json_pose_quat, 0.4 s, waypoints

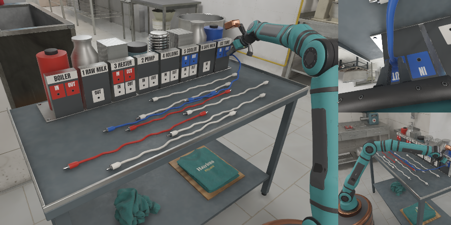R 1038 -52 123, 64 28 -71, -39 92 0, 16. Camera -296 643 568, 84 -21 -51, -23 -97 2
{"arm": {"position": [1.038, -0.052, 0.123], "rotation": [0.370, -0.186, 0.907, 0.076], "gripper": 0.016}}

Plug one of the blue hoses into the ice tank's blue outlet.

{"arm": {"position": [1.047, -0.048, 0.121], "rotation": [0.377, -0.186, 0.904, 0.075], "gripper": 0.000}}
